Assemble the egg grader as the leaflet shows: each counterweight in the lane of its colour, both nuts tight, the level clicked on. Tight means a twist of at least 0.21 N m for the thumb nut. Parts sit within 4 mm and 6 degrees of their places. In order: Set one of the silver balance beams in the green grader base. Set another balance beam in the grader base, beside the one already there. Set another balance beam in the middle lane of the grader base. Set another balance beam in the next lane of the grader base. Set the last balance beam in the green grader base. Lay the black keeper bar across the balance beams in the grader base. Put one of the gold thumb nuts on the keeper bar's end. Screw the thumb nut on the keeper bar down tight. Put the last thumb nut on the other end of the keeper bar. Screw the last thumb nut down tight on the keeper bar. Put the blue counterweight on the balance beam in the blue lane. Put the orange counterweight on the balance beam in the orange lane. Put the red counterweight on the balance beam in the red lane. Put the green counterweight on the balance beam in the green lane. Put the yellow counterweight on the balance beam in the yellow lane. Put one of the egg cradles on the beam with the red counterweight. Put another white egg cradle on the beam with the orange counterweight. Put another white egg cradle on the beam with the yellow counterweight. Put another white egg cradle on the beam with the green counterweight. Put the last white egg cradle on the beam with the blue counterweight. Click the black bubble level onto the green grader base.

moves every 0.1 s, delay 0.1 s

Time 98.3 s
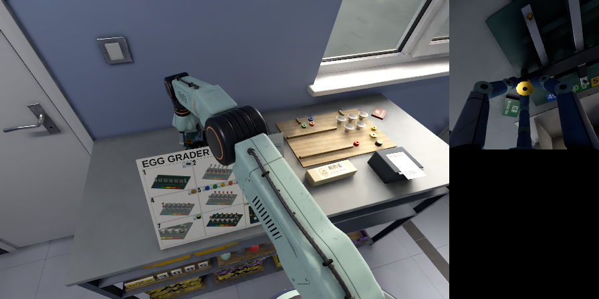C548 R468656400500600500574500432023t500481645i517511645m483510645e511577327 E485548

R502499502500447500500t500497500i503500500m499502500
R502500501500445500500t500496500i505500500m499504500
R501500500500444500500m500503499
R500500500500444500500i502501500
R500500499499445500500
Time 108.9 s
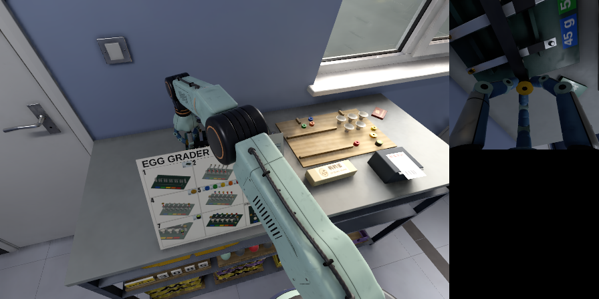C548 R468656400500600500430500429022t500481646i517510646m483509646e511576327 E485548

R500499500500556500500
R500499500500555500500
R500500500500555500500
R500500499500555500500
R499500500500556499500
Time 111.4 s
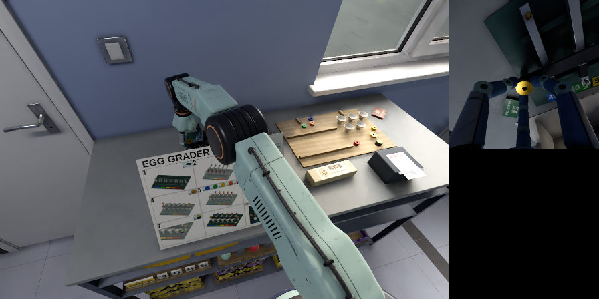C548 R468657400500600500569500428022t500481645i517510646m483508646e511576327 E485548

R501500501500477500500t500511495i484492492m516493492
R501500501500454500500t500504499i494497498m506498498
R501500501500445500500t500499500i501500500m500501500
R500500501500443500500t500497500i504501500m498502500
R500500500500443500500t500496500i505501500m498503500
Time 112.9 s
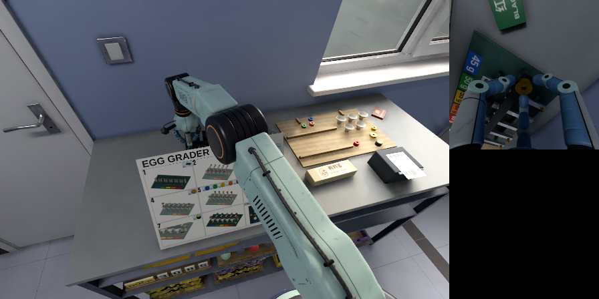C548 R468656400500600500467500594035t500475646i522512646m477512646e511576327 E485548

R500500500500445500500
R500500500500445500500
R500500500500445500500
R500500500500445500500
R500500500500444500500
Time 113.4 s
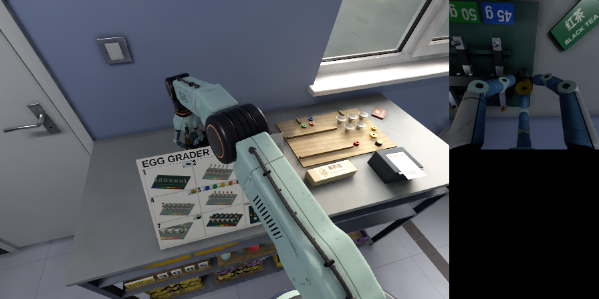C548 R468657400499600500402499519035t500475646i522512646m477512646e512575327 E485548

R500500500500445500500
R500500500500445500500
R500500500500445499500
R500500500500445499500
R500500500500445500500
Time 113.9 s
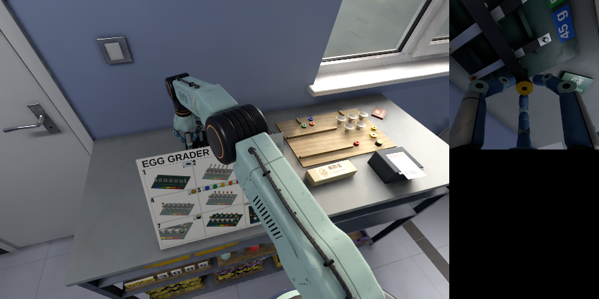C548 R468656400500600500433500425035t500475646i522512646m477512646e511576327 E485548

R500500500500445500500t500504500i496498500m503499500
R500500500500444500500
R500500500499448500500m503499500
R500500500499468500500t500504500i496498500m503498500
R500500500500489500500i501500500m503498501
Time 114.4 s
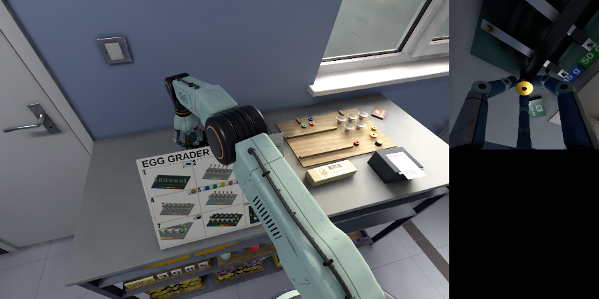C548 R468657400500600499524499403028t500479646i519511647m480511646e511576327 E485548

Rt500499501i501500500m503498501
Rt500502500i496498499m503499499
R500501500500504500500t500507497i489494495m509495495
R500501500500523500500
R500500500500543500500t500509496i488494495m510494495
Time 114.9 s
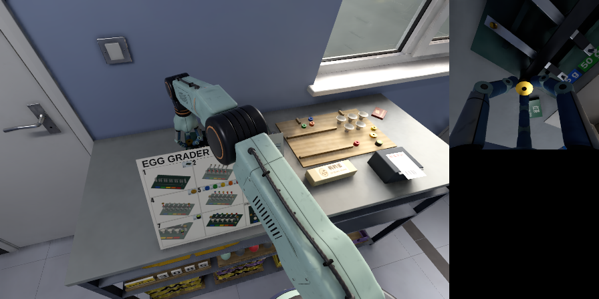C548 R468657400500600500522500402024t500480646i518510646m483511646e511576327 E485548

R500500500500553500500t500509496i487493494m511492494
R500500500500556500500t500511495i485492493m513491493
R500500500501556500500t500512494i483492491m515490491
R499500500501555500500t500514493i481491490m517489490
R499500501500555500500t500514493i480490489m517488489
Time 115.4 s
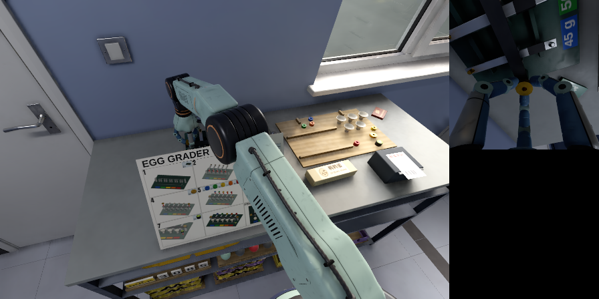C548 R468657400500600500430500429023t500481646i518509646m483510646e511576327 E485548

R499500501500555500500m517488490
R500500501500555500500i480491489
R500499501500556500500
R500499501500556500500
R500500501501555500500
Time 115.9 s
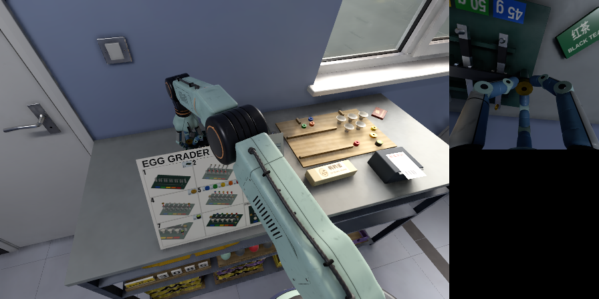C548 R468657400500600500403500524023t500481646i518508646m483510645e511576327 E485548

R500500501501555500500
R500499501500555500500
R500500501500555500500t500515493i480492490m516487490
R500500501500556500500
R500499501501555500500
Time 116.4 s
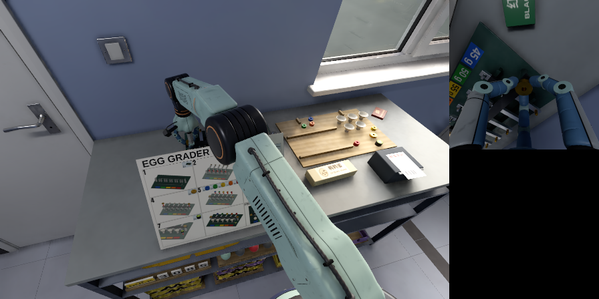C548 R468657400500600500471500596023t500481646i517509646m483509646e511576327 E485548

R501500501501556500500
R501500501500556500500
R501500500500555500500
R501500500500554500500
R501500500500555500500
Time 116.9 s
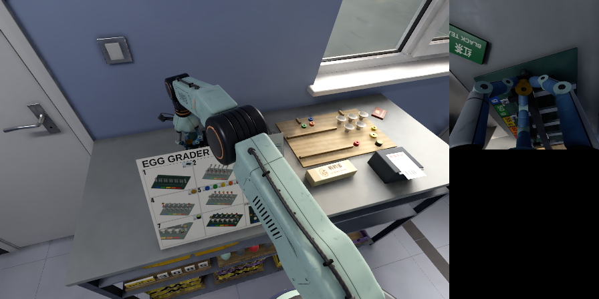C548 R468657400500600500568500574023t500481646i516509646m482509646e511576327 E485548

R501500500500555500500
R500500500500556499500
R500500500500556499500
R500500500501555500500
R500500499501554500500
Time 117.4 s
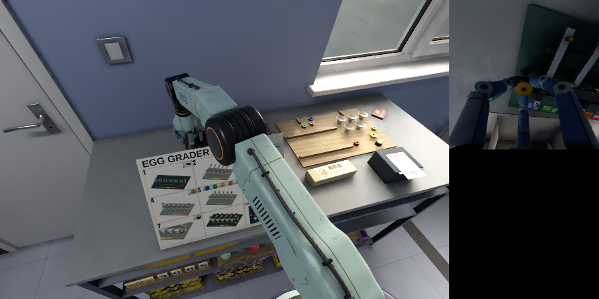C548 R468657400500600500598500479022t500481646i516509646m482509646e511577327 E485548

R500500499500551500500
R499500500500532500500i483491491m518489490
R499500500500512500500
Rt500512494i486492493m516490491
Rt500514493i483491491m517489490
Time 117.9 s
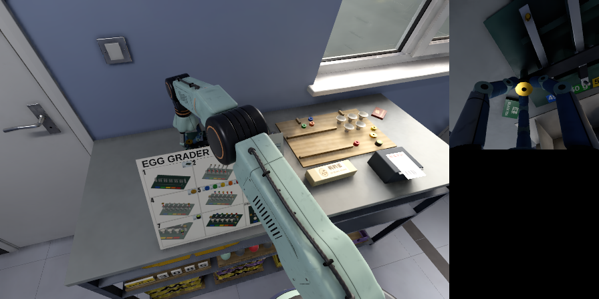C548 R468657400500600500569500428023t500481646i516509646m482509646e511576327 E485548

R500500500500496500500t500511495i486493493m514491492
R500500500500477500500t500504499i495497498m505497498
R500500499500456500500t500499500i501500500m499501500
R499500499500446500500t500497500i503501500m498502500
R500500500500445500500t500496500i504501500m497502500
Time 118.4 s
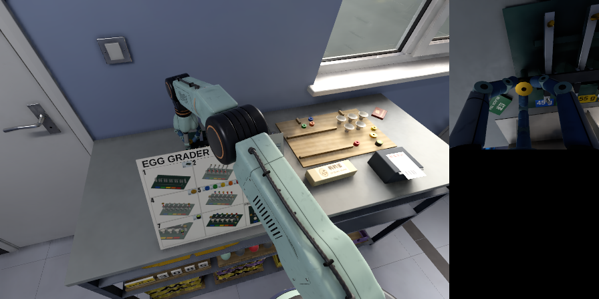C548 R468657400500600500594500465026t500479646i518510646m481510646e511576327 E485548

R500500500500446500500
R500499500500445500500i502501500m499501500
R500500500500445500500t500499500i502501500
R500500500500445500500t500499500m500501500
R500500500499445500500t500499500i501501500
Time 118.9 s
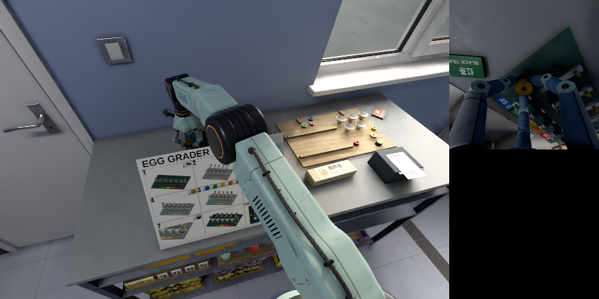C548 R468657400500600500578500562032t500476646i521512646m478512646e511576327 E485548

R500499500499445500500t500499500
R500500500500445500500t500499500
R500500500500445500500
R500500500500445500500
R500500500500445500500
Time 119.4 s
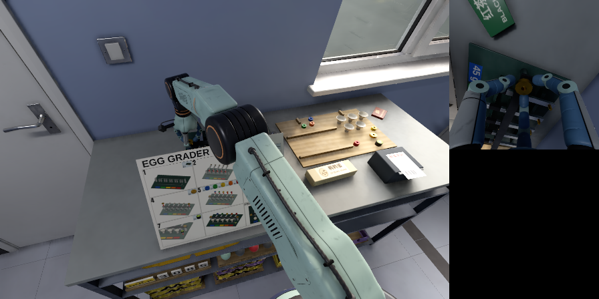C548 R468657400500600500486500599034t500475646i522512646m478512646e511576327 E485548

R500500500500445500500
R500500500500444500500
R500500500500445500500
R500499500500445500500
R500500500500446500500
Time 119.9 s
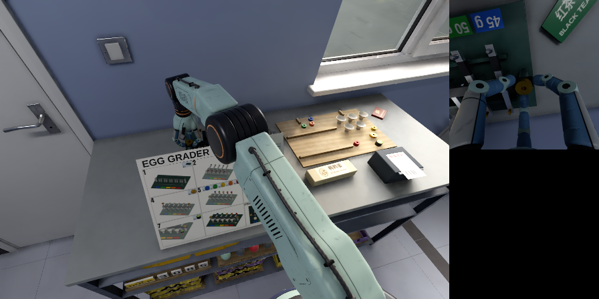C548 R468657400500600500408499539034t500475646i522512646m478512646e511575327 E485548

R500500500500445500500
R500500500500445499500
R500500500500445499500
R500500500500446500500
R500500500499445500500
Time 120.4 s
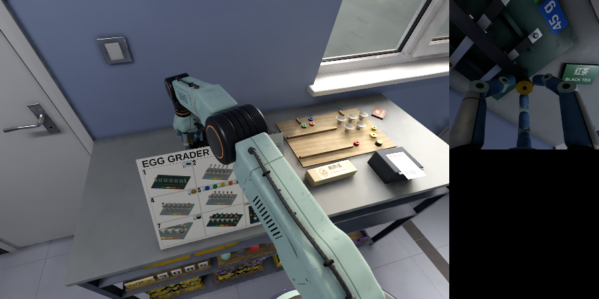C548 R468657400500600500420500441034t500475646i522512646m478512646e511576327 E485548

R500500500500445500500
R500500500500444500500t500504500i496498500m503498500
R500499500500445500500
R500500500500449500500t500504500m503498500
R500500500500468500500t500504500i496498500m504498500
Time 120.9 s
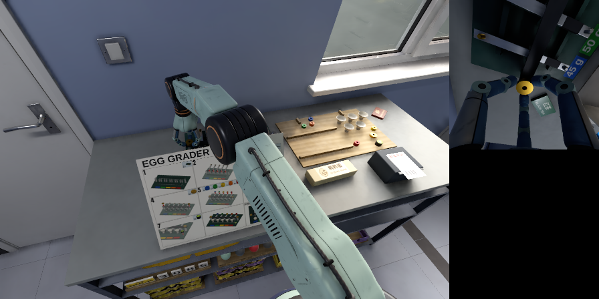C548 R468657400500600500510500400028t500478646i519511646m480511646e511576327 E485548

Rt500504500i501500500m500501500
Rt500502500
Rt500505498i493494497m508496497
R500501500500504500500t500510495i484490492m515491493
R500501500500523500500t500515492i478487488m521488489
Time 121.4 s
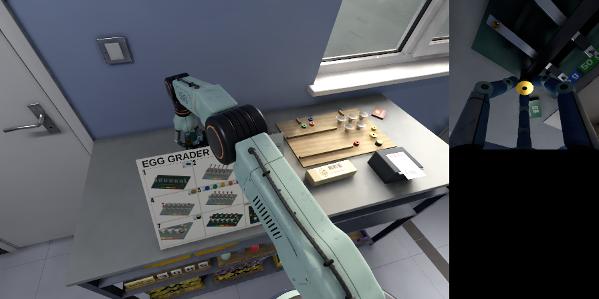C548 R468657400500600500527500404025t500481646i518511646m482511646e511576327 E485548

R500500500500543500500t500512494i482490490m516490491
R500500500500554500500t500510495i484492492m513491493
R500500500500555500500t500512495i483491491m514490492
R500500500500555500500t500514493i481490489m516489490
R500500500500555500500i480489489m517489490
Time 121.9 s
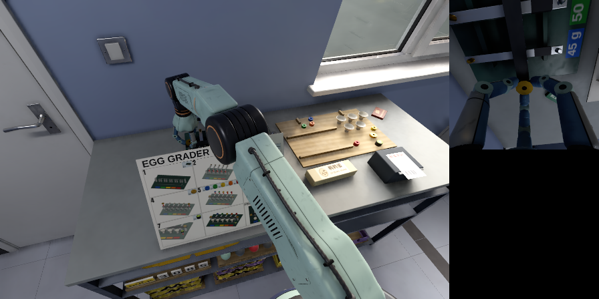C548 R468657400500600500447500415023t500481646i517510646m483510646e511576327 E485548

R500500500500556500500
R500500500500555500500
R500500500500555500500
R500500500500556500500
R500500500500555500500
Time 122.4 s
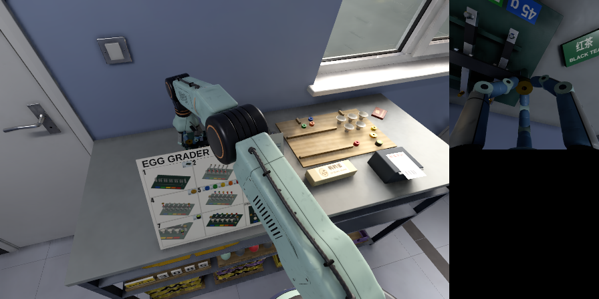C548 R468657400500600500400500504023t500481646i517510646m484510646e511576327 E485548

R500500501500554500500
R500500501500556500500
R500500500500555500500
R500500500500556500500
R500500500500556500500
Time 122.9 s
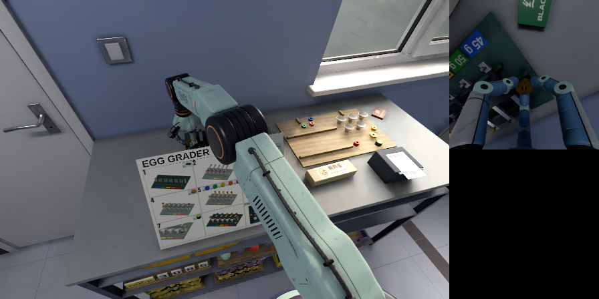C548 R468657400500600500452500588023t500481646i517510646m484510646e511576327 E485548

R500500500500555500500i480491489m516488490
R500500500501554500500
R500500501501555500500
R500500501500555500500
R500500501500556500500
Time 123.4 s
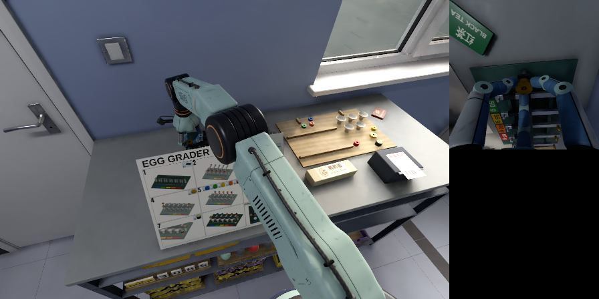C548 R468657400500600500551500586023t500481646i516511646m483509646e511576327 E485548

R500500500500555500500
R500500500500555500500t500516492i482490490m518490490
R500500500500555500500
R500500500500555499500
R500500500500555499500
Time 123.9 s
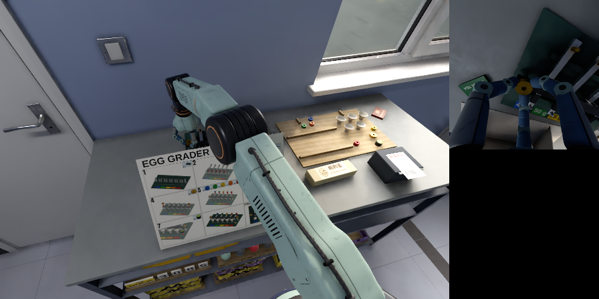C548 R468657400500600500600500501023t500481646i516511646m483509646e511576327 E485548

R500500500501555500500
R500500500501551500500
R500500500500532500500
hold
R500500500500502500500t500512494i485490492m515490492
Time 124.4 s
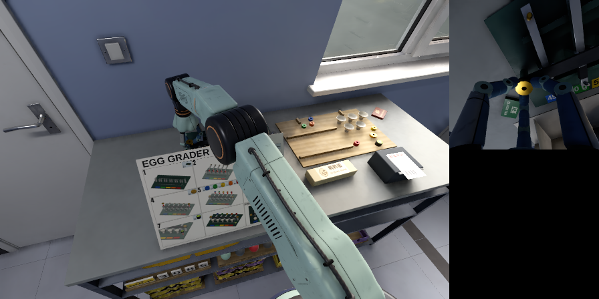C548 R468657400500600500570500428023t500481646i516511646m483510646e511576327 E485548

Rt500510496i488492494m512492494
hold
R500500501500496500500t500508497i490494496m509494496
R500500501500477500500t500503499i496498499m503498499
R500500500500456500500t500499500i501500500m500501500
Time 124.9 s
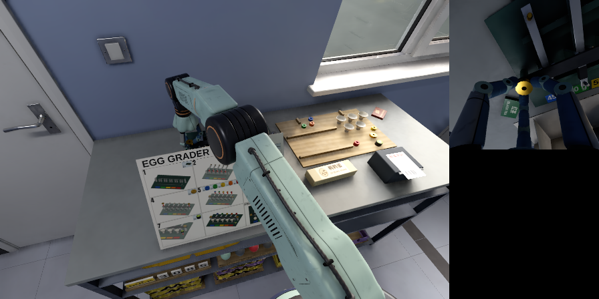C548 R468657400500600500574500433024t500481646i517511646m482510646e511576327 E485548

R500500500500446500500t500497500i503501500m498502500
R500501500500446500500t500497499i503501499m498502499
R500501500500445500500
R500500500500444500500t500499500
R500499500500445500500i502500500m500501500
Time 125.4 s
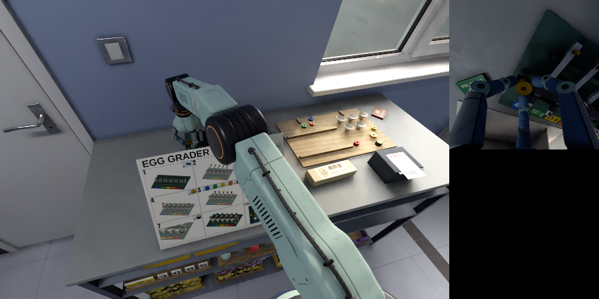C548 R468657400500600500597500525030t500477645i519513646m479511646e511576327 E485548

R500500500499444500500t500498501m499501501
R500500500499445500500i502500501m499501501
R500500500500446500500
R500500500500445500500t500499500
R500500500500445500500
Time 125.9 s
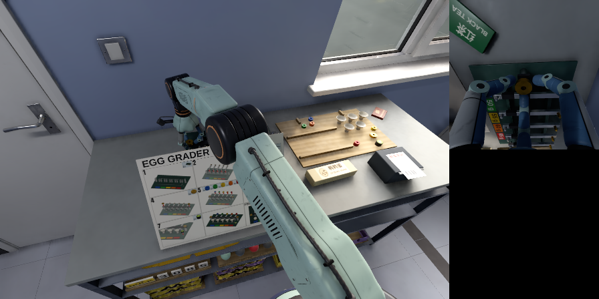C548 R468657400500600500528500596034t500475646i522513647m478512646e511576327 E485548

R500500500500444500500
R500500500500446500500
R500500500499446500500
R500500500499445500500
R500500500500444500500
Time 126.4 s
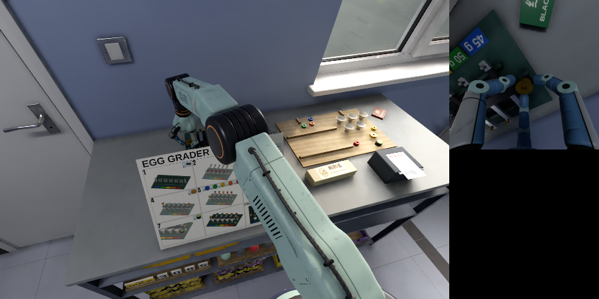C548 R468657400500600500431500573035t500475646i522513647m478512646e511576327 E485548

R500500500500445500500
R500500500500446500500
R500500500500445500500
R500500500500444500500
R500500500500445500500
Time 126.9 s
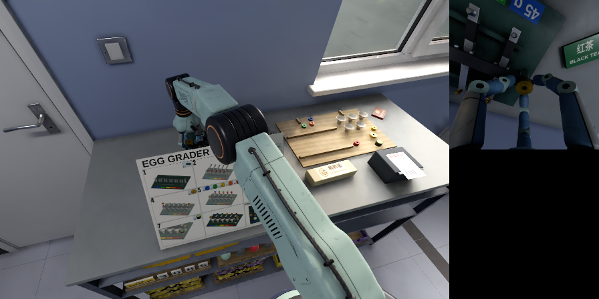C548 R468657400500600500403500478035t500475646i522513647m478512646e511576327 E485548

R500500500500445500500
R500500500500445500500
R500500500500446500500
R500500500500446500500t500504500i496497500m504498500
R500500500500444500500
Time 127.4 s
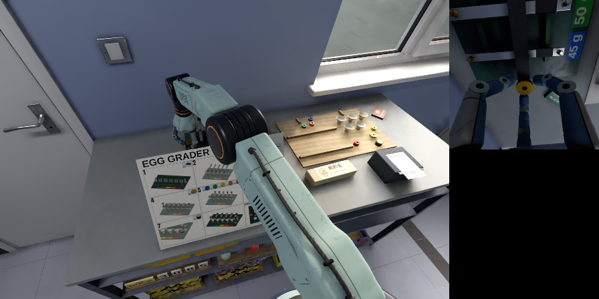C548 R468657400500600500469500405034t500475646i522513647m478512646e511576327 E485548

R500500500500448500500t500504500i495497500m504498500
R500500500500468500500t500504500i495497500m504498500
R500500500t500504500i499500500m501500500
Rt500502500
R500501500500500500500t500505498i491494496m509495496
